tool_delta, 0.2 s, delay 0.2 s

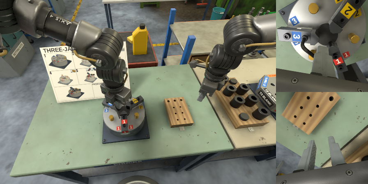R 277 476 355, 0 100 0, 50 0 87, 26. L -83 492 316, -1 100 0, 85 1 -53, 0. Base. Camera 647, 0 78 62, 100 0 0

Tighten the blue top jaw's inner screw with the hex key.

R501500500500500500500 L490420501500500493501 B500500500
